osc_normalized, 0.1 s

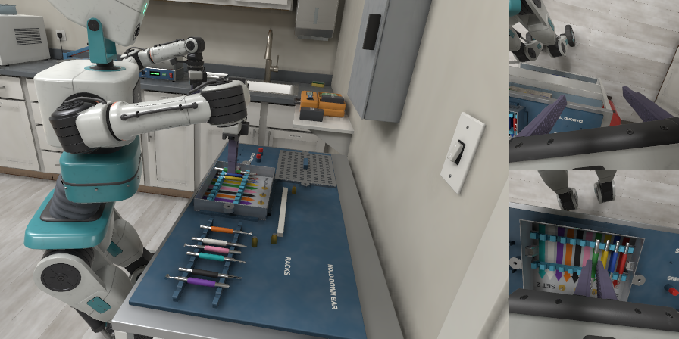R 423 -9 80, 0 -1 -100, 35 94 -1, 11. L 329 400 160, 0 0 -100, 0 100 0, 128. Base. Camera 246 -973 533, 23 88 -42, 97 -22 7

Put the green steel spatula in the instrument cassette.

[0.000, 0.000, 0.000, 0.000, 0.000, 0.000, 1.00, 0.000, 0.000, 0.000, 0.000, 0.000, 0.000, -1.00, 0.000, 0.000, 0.000]
